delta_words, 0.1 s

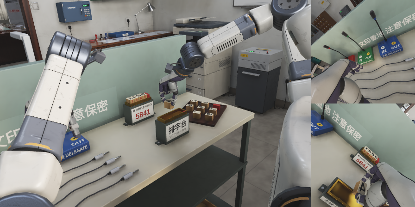R 33 383 900, 0 100 0, -71 0 71, 16, tips 15 26 124, 16 69 125, 6 45 62, -10 42 56, -22 42 51. L -256 284 529, 0 100 0, 87 0 -49, 96, tips 15 12 123, 21 -106 124, 4 -106 125, -13 -107 122, -28 -104 102. Camera 1295, -2 40 92, 100 5 0

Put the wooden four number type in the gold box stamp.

R left 18 down 3 near 35 cw 4 close 15t502520494i502481494m500500500r500500500l501499500 L up 1
